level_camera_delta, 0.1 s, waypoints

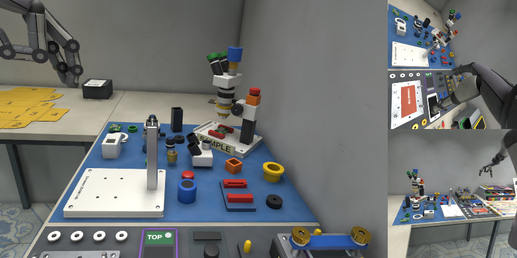R -166 70 236, 0 100 0, 73 0 68, 81, tips 13 -11 103, 20 89 104, 5 90 105, -9 33 55. Base. Camera 413, 3 42 91, 100 -7 0

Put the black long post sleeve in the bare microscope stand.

R500500502500500500500t500500500i500500500m500500500r500500500 B624484612
